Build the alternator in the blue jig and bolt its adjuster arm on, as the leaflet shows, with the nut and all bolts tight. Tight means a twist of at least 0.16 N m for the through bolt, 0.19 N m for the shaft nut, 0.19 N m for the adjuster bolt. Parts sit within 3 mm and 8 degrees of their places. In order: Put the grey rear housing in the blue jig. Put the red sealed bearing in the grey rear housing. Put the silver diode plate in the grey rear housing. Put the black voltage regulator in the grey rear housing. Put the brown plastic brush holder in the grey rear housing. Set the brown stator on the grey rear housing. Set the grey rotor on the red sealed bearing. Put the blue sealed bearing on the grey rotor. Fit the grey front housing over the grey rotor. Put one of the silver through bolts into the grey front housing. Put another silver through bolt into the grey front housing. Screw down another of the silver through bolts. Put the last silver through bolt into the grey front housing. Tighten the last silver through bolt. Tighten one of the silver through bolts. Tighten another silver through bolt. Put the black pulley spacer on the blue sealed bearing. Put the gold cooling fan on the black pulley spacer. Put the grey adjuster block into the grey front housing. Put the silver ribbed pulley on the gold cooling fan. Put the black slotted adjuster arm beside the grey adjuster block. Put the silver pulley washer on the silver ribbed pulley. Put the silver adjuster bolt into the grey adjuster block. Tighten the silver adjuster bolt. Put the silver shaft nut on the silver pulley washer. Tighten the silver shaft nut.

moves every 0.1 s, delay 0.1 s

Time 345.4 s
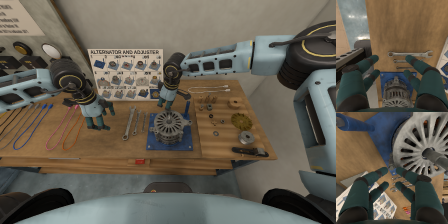C554 R499610339484599505469500405015t519485631i519516631m481515631r481485631e570529300 L437603313500600501501499600055t519535632i519464631m481465631r481535631e379543262 E500554

R502500488500425500500
R504500489500425500500
R507500490500425501500
R508500491500425501500e490510503
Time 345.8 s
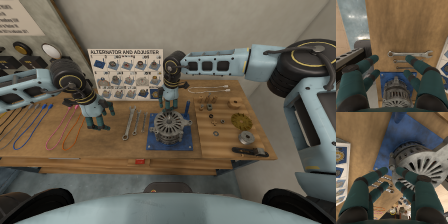C554 R499610335486599491552500414015t519485631i519516631m481515631r481485631e571537301 L437603313500600501501499600055t519535632i519464631m481465631r481535631e379543262 E500554

R510500493500425501500e488508503
R511499494500425500500
R512499497500425500500
R511499499500425500500
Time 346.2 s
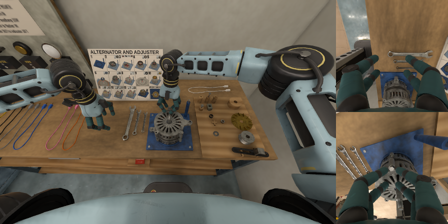C554 R503610333497598483598500483015t519485631i519516631m481515631r481485631e568540302 L437603313500600501501499600055t519535632i519464631m481465631r481535631e379543262 E500554

R511500502500425500500
R510500503500425500500
R509500505501427500500
R507500506501432500500
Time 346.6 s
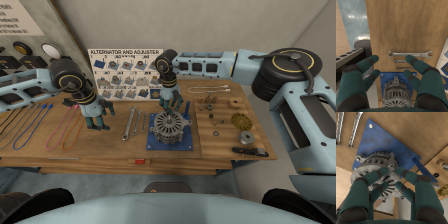C554 R506610334511598486578500563015t519485631i519516631m481515631r481485631e565541303 L437603313500600501501499600055t519535632i519464631m481465631r481535631e379543262 E500554

R504501506500446500500
R503501504500461499500
R502501502500477500500
R501500500
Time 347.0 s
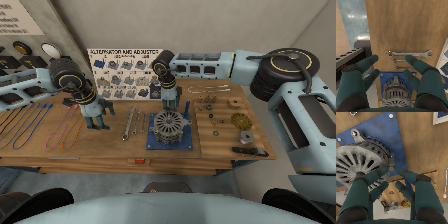C554 R508611336517598495529500596015t519485631i519516631m481515631r481485631e565542303 L437603313500600501501499600055t519535632i519464631m481465631r481535631e379543262 E500554

Re498497500
hold
hold
hold
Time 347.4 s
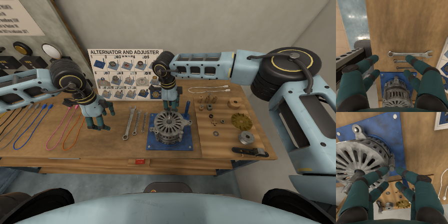C554 R507611337517599496523500597015t519485631i519516631m481515631r481485631e564541303 L437603313500600501501499600055t519535632i519464631m481465631r481535631e379543262 E500554

hold
Rt500504500i500496500m500495500r500505500
hold
Rt500504500i500496500m500495500r500505500
Rt500504500i500496500m500495500r500506500
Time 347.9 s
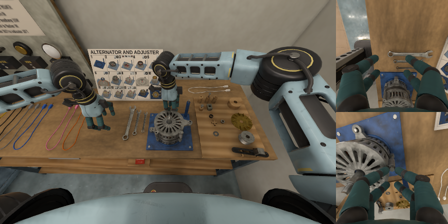C554 R507611337516599496523500597009t519488631i519513631m481511631r481488631e564541303 L437603313500600501501499600055t519535632i519464631m481465631r481535631e379543262 E500554

Rt500504500i500496500m500495500r500506500
Rt500499500i500501500m500495500r500506500
Rt500502499i500497499m500498499r500503499
Rt500505497i500491496m500493496r500507496
R501500498500507500500
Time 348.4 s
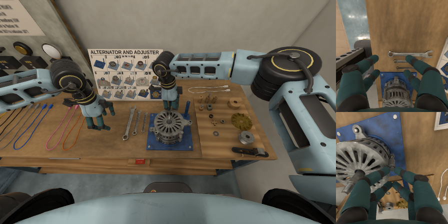C553 R507611337516599496523500597007t519489631i519512631m481507632r481493632e564541303 L437603313500600501501499600055t519535632i519464631m481465631r481535631e379543262 E500554

R501500497500518500500t500506498i500492497m500493496r500507496
R500500494500535500500i500495498m500493497
R498501492500552500500i500495498m500492496r500508496
R496501492500565500500t500504499i500494498m500491496r500509496
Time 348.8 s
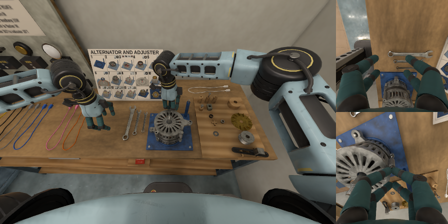C553 R507611336515599493540500592000t519493629i519506629m481506630r481494630e565541303 L437603313500600501501499600055t519535632i519464631m481465631r481535631e379543262 E500554

R494502492500572500500t500504498i500493497m500490495r500510495
R492502494500575500500t500505498i500491497m500488495r500511495
R491502496499575500500t500506498i500490496m500487494r500513494e505497499
R491502498499576500500t500506497i500489495m500486493r500514493e507497499
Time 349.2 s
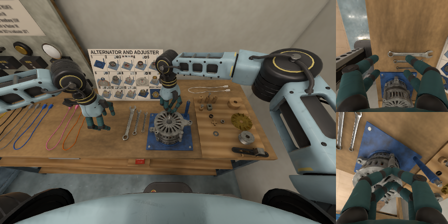C553 R505611334506599485592500539000t519494629i519506629m481506630r481495630e566542303 L437603313500600501501499600055t519535632i519464631m481465631r481535631e379543262 E500554

R490502500499576500500t500507497e508494498
R491502502499576500500
R492502504499576501500t500500502i500505502m500498501r500501501
R493502506500575501500
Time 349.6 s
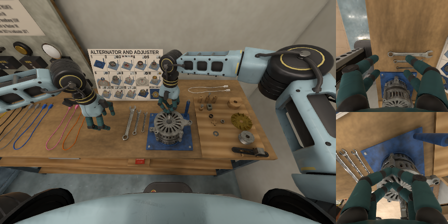C553 R501610334493599485590500456000t519494629i519506629m481506630r481495630e568539302 L437603313500600501501499600055t519535632i519464631m481465631r481535631e379543262 E500554

R494502507500576501500t500501502
R497502509499576501500t500499500i500498500m500496498r500505498
R500502509499576501500t500504498i500490497m500489495r500512494
R503502509500575501500t500508496i500484493m500483491r500518491e496479495
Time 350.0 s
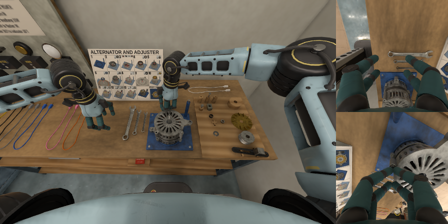C553 R499610337484599497526501403000t518495630i519510630m481506632r481493632e571535301 L437603313500600501501499600055t519535632i519464631m481465631r481535631e379543262 E500554

R505502509500575501500i500484493m500483491r500518490
R507502508500576501500r500518491
R509502507500576501500
R509502504500570501500
